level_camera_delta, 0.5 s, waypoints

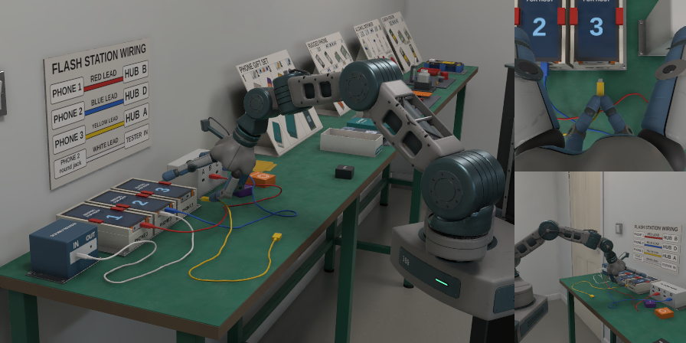R -87 582 1713, -43 88 18, 85 33 41, 117, tips 0 -126 136, 128 0 134, 0 9 153, -9 0 153. Base. Camera 645, 1 29 96, 100 -3 0

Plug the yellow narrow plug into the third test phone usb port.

R493502503500500500485t500501500i500500500m500490494r509501495 B500500500
